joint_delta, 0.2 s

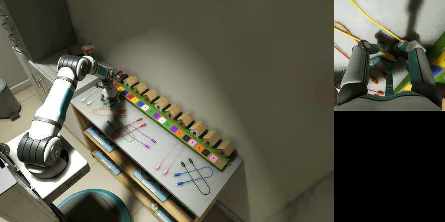R joints -31 66 74 0 40 67, 599 327 15, 0 0 -100, 81 -59 0, 44, tips 0 -30 147, 28 -9 146, 18 25 146, -18 24 146, -29 -9 146. Torso joints 774. Base. Camera 17 -603 1203, 51 39 -77, 66 -75 6

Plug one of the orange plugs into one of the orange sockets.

R500502500499499501493t500505500i495502500m497497500r503496500l504501500 B500500500
